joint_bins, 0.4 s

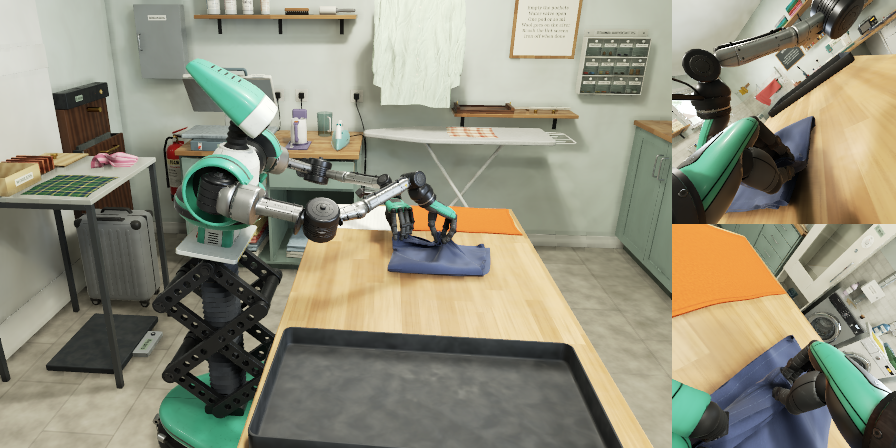R joints 84 9 -65 60 45 -70 27, 687 3 200, 2 -8 -100, 95 31 0, 2, tips 16 33 124, 21 51 126, 4 50 125, -12 47 121, -28 50 110. L joints 65 44 -61 93 117 -41 -56, 551 19 194, 14 -51 -85, -22 82 -53, 2, tips 12 -30 124, 21 -48 125, 2 -48 126, -12 -48 121, -28 -49 109. Torso joints 219. Base. Camera 510 -1627 879, -9 93 -37, 100 9 0

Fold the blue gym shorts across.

128 128 128 128 128 128 128 0 128 128 128 128 128 128 128 128 128 128 128 128 128 128 128 127 129 129 129 128 128 128 0 126 141 135 130 115 134 127 118 131 127 119 129 127 121 129 128 128 128 128
